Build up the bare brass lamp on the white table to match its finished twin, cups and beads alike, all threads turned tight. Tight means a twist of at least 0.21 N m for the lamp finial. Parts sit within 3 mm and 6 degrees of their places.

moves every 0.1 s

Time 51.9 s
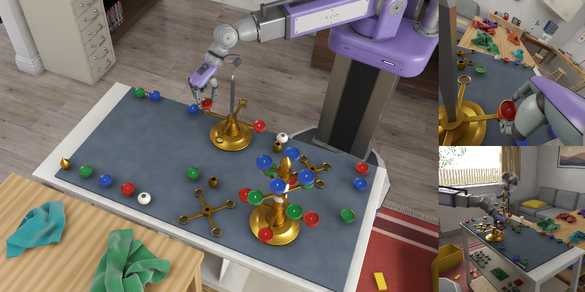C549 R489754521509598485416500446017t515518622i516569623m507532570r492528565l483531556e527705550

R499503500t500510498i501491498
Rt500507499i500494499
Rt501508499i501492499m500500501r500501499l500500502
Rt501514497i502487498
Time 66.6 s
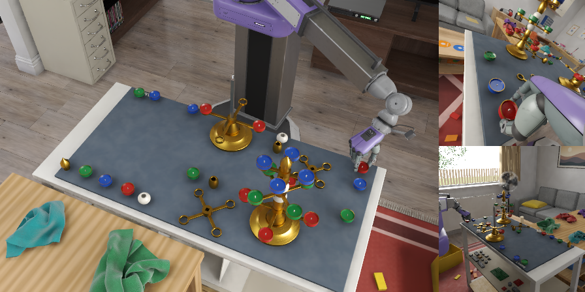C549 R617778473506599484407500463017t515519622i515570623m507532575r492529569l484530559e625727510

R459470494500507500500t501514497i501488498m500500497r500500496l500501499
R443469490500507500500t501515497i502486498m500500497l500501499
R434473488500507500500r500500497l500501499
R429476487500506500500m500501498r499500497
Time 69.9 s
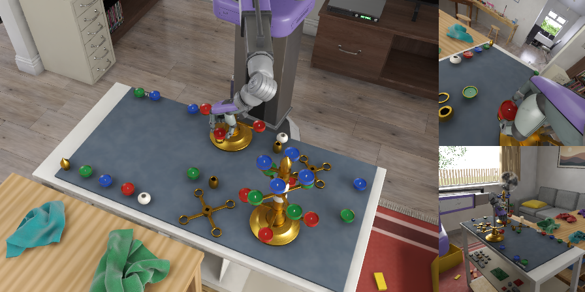C549 R501757489492598484411500546018t515518622i515570623m507533571r492529565l483531557e533708509

R500512499m499501505r499500504l501500505
R501511499t501509498i501493499m499501504l500500505
R501508499t501515497i502488498m500500501r499500499l500500502
Rt501517497i502485498m500499497r500500496l501501499
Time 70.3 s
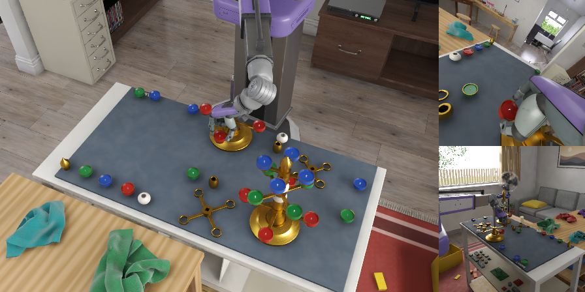C549 R502760489492598484411500546018t515519622i515571623m507533576r492529569l482530562e534711509

Rm500499496l501500497
Ri502484497m500499496r500500496
Rt501513497m500500497r500500496l501500498
Rt501507499i501492499m500500499r500500499l501500500
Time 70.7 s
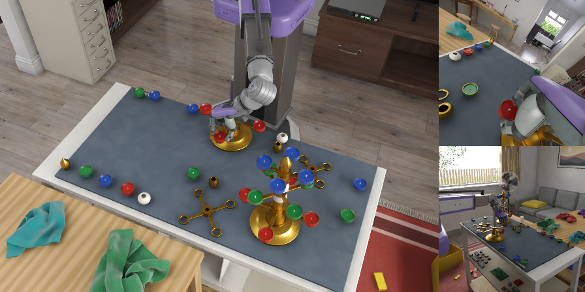C549 R502760489492598484411500546017t515519622i515570623m507532571r492529565l483531558e534711509

R500502498500499500500t500501500i500501500m500500502r500500501l500500501
Rt500501500r500500502l500500502
Rt500500499i500501500
Rt500499500i500501500
Rt500499500i500501500
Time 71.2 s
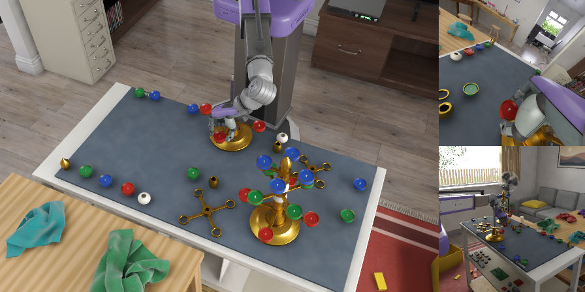C549 R502760489492598484411500545020t514518622i515573623m507532574r492529567l482530559e534711509

R498496497500498500500t500495500i500505500m500500501l500500501
R494487493500496500500t501493500i500509500m500501503r499500503l500501504
R487476486500493500500t501491500i500511500m500500506r499501507l500501505
R479467477500490500500t500494500m500503509
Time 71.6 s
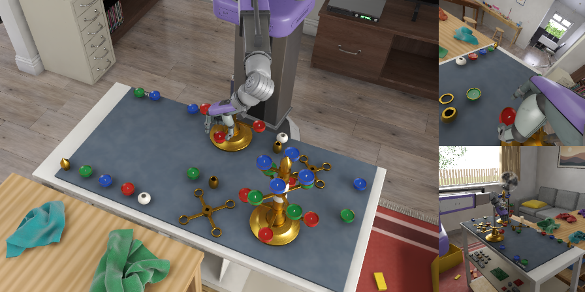C549 R498754486493598483408500539033t515510622i515583623m507532578r491530572l482531563e532707509

R469465468500487500500t500498500m499503509r500502506l501500506
R460469461500486500500t500501500r500501504l500501506
R452479457500484500500m500502504r500501503l500501506
R447491458500483500500m500501502l500501502
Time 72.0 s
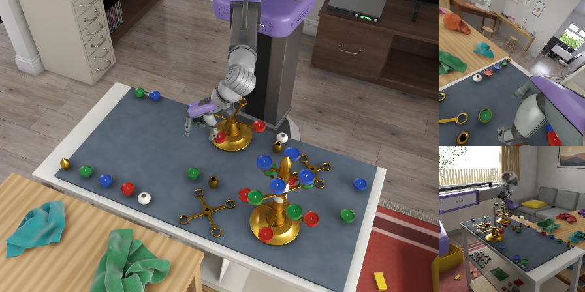C549 R486743474496598483403501524036t515509622i515585623m506536586r491531577l482532569e520696500

R442505464500480501500l500501502
R439518472499478501500
R439529480499477501500
R440537487499478500500l500500501
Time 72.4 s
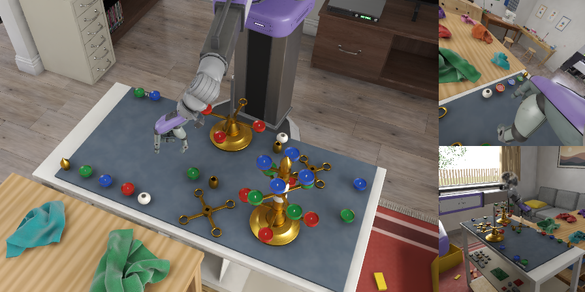C549 R464747463501599483400501497036t515510622i515585623m506536587r491531578l482532570e499700496

R442541488500479500500
R444544487500481501500
R447542483499483501500
R451540481499486501500
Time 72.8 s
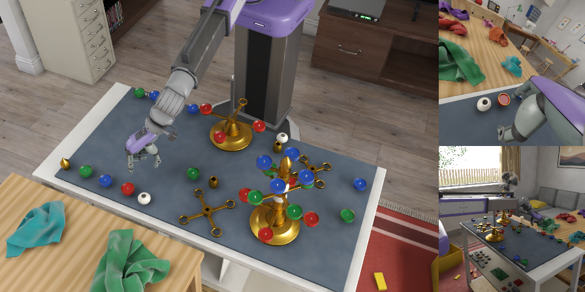C549 R441763457505599484405500470036t515510622i515585623m506536587r491531578l482532570e477712496

R459534481499490500500
R469527483500493500500
R480518488500496500500
R490511493
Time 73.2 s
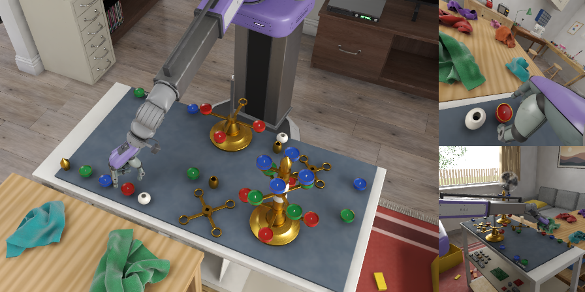C549 R431771451507599484407501462036t515510622i515585623m506536587r491531578l482532570e464720492

R496506496
hold
hold
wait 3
R500510499t500503500i500496500
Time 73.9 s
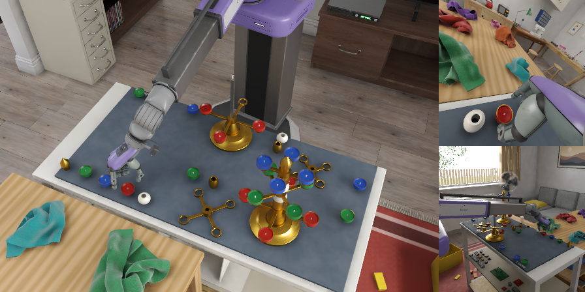C549 R430772451507598484408500462036t515510622i515585623m506536587r491531578l482532570e463721492

R500517499t500506500i500493500
R500523500t500509500i500490500
R500521499t500509500i500494500
R500515499t500507500i500495500
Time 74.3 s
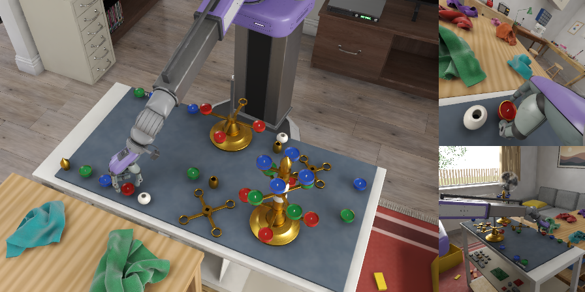C549 R430779451507598484408500462023t515518622i516576623m506536587r491531578l482532570e463727492

Rt500505500i500496500
Rt500493500i499496500
Rt500498500i500496500m500500499
Rt501505498i501490499m500499496r500499496l501500497
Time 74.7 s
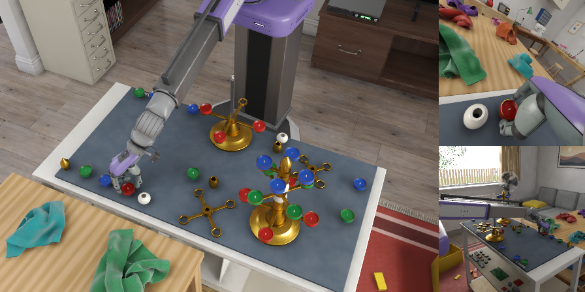C549 R429780451507598484408500462023t515517622i515573623m506536586r491531578l482532570e463728492

Rt501513497i502487498m500498496l502499496
Rm500498496r500499496
Rt501515497i501485497m500498496r500499496l502499496
Rm500498496r500499496l501499496
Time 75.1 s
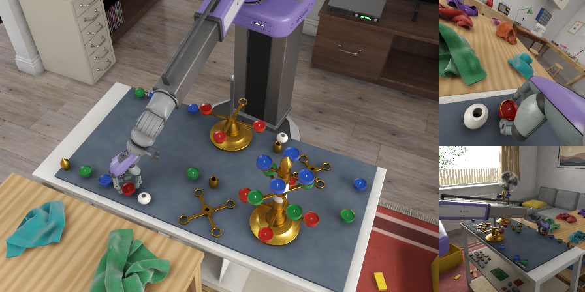C549 R429780451507598484408500462018t515519622i516570623m506534581r492530574l483531566e463728492

Rm500499496r500499496l501499496
Rm501499496r500499496l501499496
R502496499m501499496r500499496l501500497
R504485498500501500500m500499496r500499496
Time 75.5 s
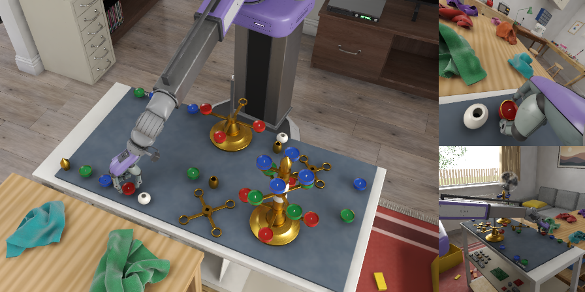C549 R430780451507598484408500462018t515519622i515570623m507533577r492529570l484530560e463728492

R512470498500502500500m500499496r500499496l500501498
R522457499500503500500
R535451500500505500500m500500497r500500496l500501498
R546451501500506500500
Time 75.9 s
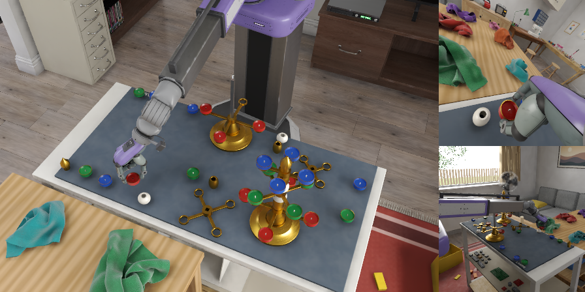C549 R437765451506598483406500465017t515519622i515570623m507532572r492528566l483531558e470715492

R555456502501507500500
R561461503501507500500m500501498r500501497
R565465503501507500500
R566469503500507500500
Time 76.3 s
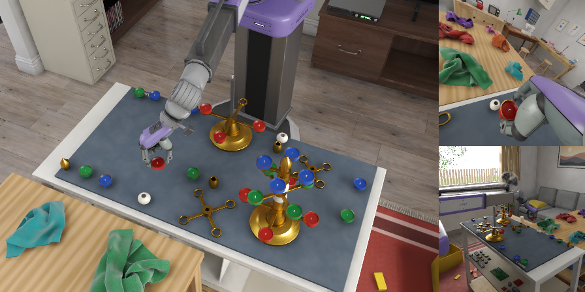C549 R458749453504598483403500474018t515519622i515570623m507533570r492529564l483531556e491701492

R568473504500507499500
R569475504500507499500
R571477505501507499500
R570479505501507500500
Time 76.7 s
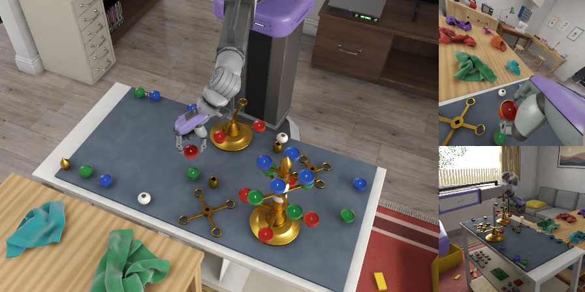C549 R483738456503598482401500483018t515519622i515570623m507533570r492529564l483531556e514692494

R571481508501508500500
R571483511501509499500
R571485515501511499500
R570489520501512499500
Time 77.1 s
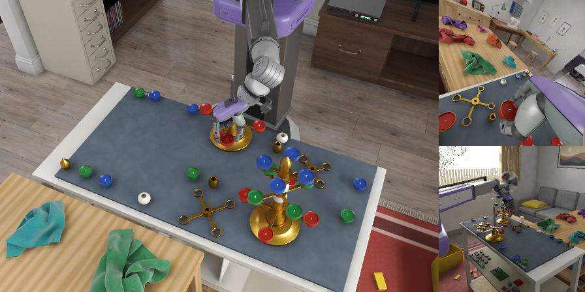C549 R509730461501598482400500495018t515519622i515570623m507533570r492529564l483531556e537686495

R567494527501515500500
R563499536500517500500
R554508546501520499500t500515497
R542517555501522499500
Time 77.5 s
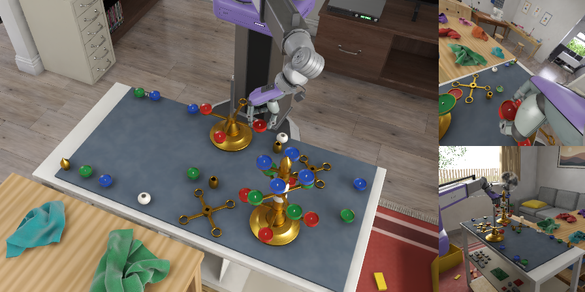C549 R530728472497598482401499512018t515519622i515570623m507533570r492529564l483531556e559685503

R527526560501523499500
R514531563501523499500
R503534564501522499500
R494534565502522500500
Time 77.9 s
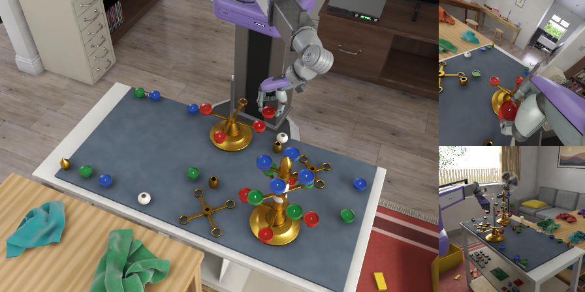C549 R539738497493598483410501543018t514519622i515570623m507533570r492529564l483531556e565692517

R486534564502521500500
R479531563501520499500
R473528558501518499500
R471524551501516500500
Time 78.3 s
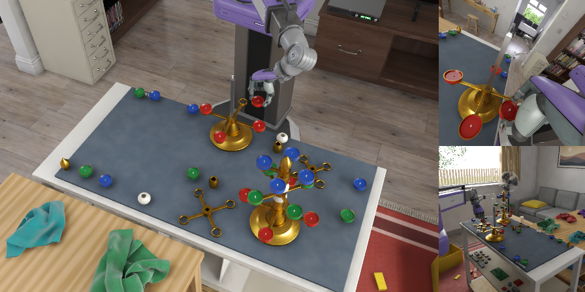C549 R533748518489598485422501562018t514519622i515570623m507533570r492529564l483531556e557701534

R474519538502512500500
R480514526501508500500
R487508514501505500500
R493505506
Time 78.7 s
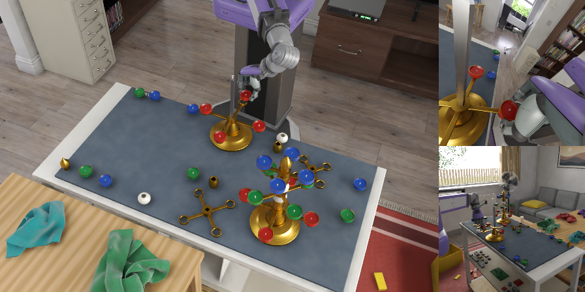C549 R523754533487598487432501573018t514519622i515570623m507533570r492529564l483531556e549705542

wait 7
R500502499
hold
hold
R500502498
hold
hold
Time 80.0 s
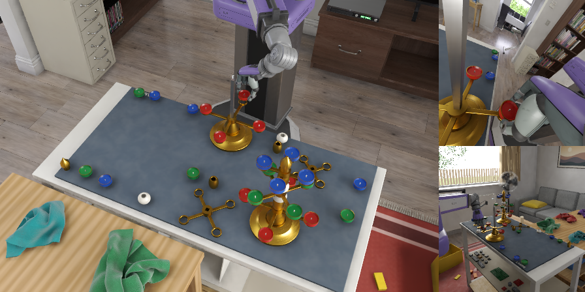C549 R522755533487598488432500574018t514519622i515570623m507533570r492529564l483531556e548705542

hold
R499503500499505501500
R498504501499509502500
R498507501499509502500
R499508500499506501500
